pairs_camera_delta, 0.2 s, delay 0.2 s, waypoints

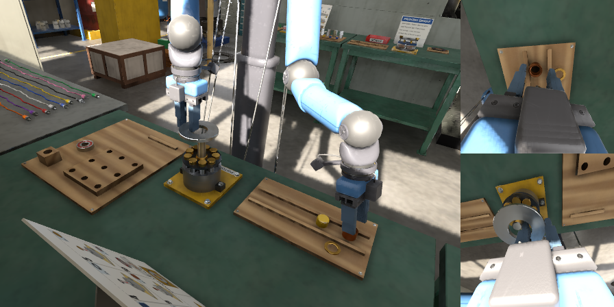R -111 -78 736, -5 83 55, -83 -34 43, 32. L 285 156 638, 12 92 38, -74 34 -58, 44. Base. Camera 516, 5 -83 -55

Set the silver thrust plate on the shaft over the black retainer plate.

R: position x=+0 y=+15 z=+10 rotation rx=+0.1 ry=-0.2 rz=+0.1 grip=-31 | L: position x=+1 y=+0 z=+0 rotation rx=+0.1 ry=+0.0 rz=+0.0 grip=+1 | base forward=+1 left=+0 turn_left=+0.0
